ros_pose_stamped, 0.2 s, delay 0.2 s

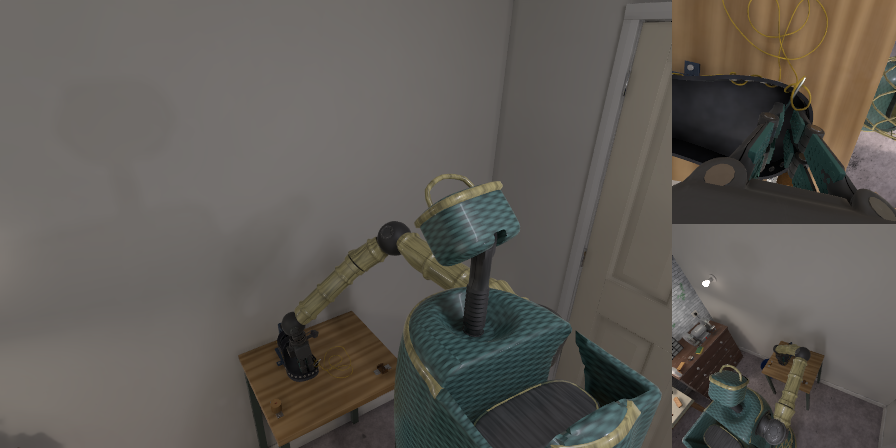R 698 179 94, 0 -13 -99, -100 1 0, 12. Camera -469 523 1313, 82 -35 -45, -42 -91 -5
pose: {position: {x: 0.6983, y: 0.1791, z: 0.0936}, orientation: {x: 0.703, y: -0.708, z: 0.047, w: 0.048}}
gripper: {position: 0.0120}

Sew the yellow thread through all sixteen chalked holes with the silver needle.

pose: {position: {x: 0.6986, y: 0.1727, z: 0.1211}, orientation: {x: 0.698, y: -0.703, z: 0.096, w: 0.096}}
